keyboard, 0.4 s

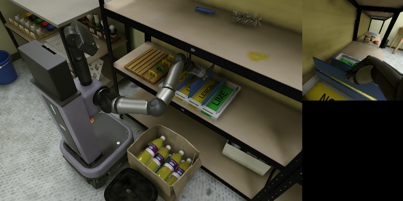R 298 802 936, 41 77 49, 77 0 -64, 1, tips 13 32 105, 19 45 106, 3 46 105, -10 46 102. Base. Camera 1521, 0 74 67, 100 0 0

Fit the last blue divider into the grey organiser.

> d74 f1 s59 x1
